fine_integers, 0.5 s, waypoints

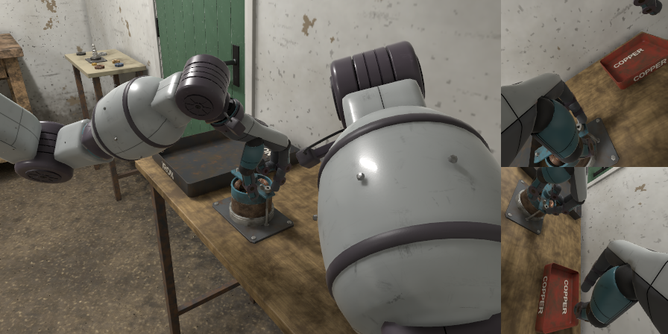R 683 -230 208, 41 -28 -87, 55 83 0, 10, tips 21 36 153, 23 79 155, 9 55 93. L 632 4 122, 0 -1 -100, -100 6 0, 18, tips 21 -30 154, 23 -83 154, 9 -54 93. Camera 194 -507 532, 54 69 -48, 79 -61 1
68270,-22972,20843,7631,25267,-2082,1035,2139,3630,15310,2315,7937,15507,855,5473,9312,63153,407,12209,21499,-22826,136,1807,2097,-3026,15365,2276,-8339,15425,895,-5408,9262

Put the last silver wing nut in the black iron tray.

68278,-22850,20857,7622,25270,-2081,1053,2143,3608,15312,2289,7962,15505,852,5428,9354,63516,3486,12190,21489,-22823,182,1894,2089,-3036,15365,2185,-8470,15422,890,-5386,9206
